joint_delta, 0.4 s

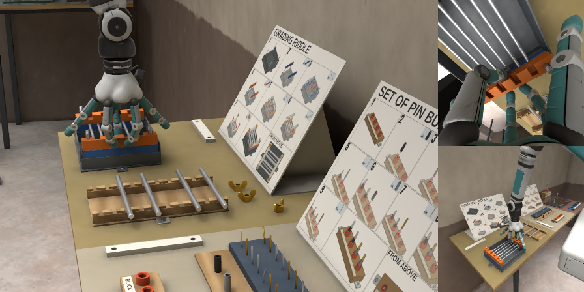R joints 8 46 116 3 19 86, 497 -56 68, -2 2 -100, -12 -99 -2, 34, tips 0 -25 146, 109 -35 133, 15 20 146, -15 20 146, -108 -35 134. Torso joints 861. Base. Camera 145 -1547 578, 34 88 -33, 93 -37 -1

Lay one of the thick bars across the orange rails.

R528432526487544395499t500500500i502499498m500500500r500500500l495498495 B500500500
